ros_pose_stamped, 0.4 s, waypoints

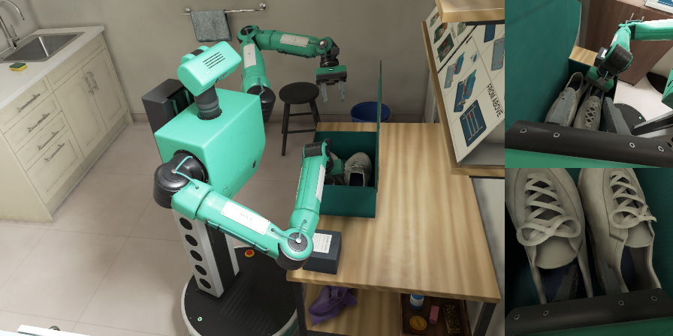R 382 241 68, 18 39 -90, 91 28 30, 35. L 309 391 333, 42 -70 -57, -86 -51 0, 48. Base. Camera 877 -881 1116, -49 63 -61, 84 53 -13
right_pose: {position: {x: 0.3815, y: 0.2406, z: 0.0676}, orientation: {x: -0.558, y: -0.800, z: -0.216, w: 0.039}}
right_gripper: {position: 0.0346}
left_pose: {position: {x: 0.3092, y: 0.3912, z: 0.3334}, orientation: {x: 0.772, y: -0.437, z: 0.403, w: 0.227}}
left_gripper: {position: 0.0482}
base: {forward: 0.0000, left: 0.0000, turn_left: 0.000}

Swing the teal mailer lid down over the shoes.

right_pose: {position: {x: 0.3754, y: 0.2260, z: 0.1324}, orientation: {x: -0.568, y: -0.790, z: -0.226, w: 0.047}}
left_pose: {position: {x: 0.3093, y: 0.3911, z: 0.3334}, orientation: {x: 0.772, y: -0.437, z: 0.403, w: 0.227}}
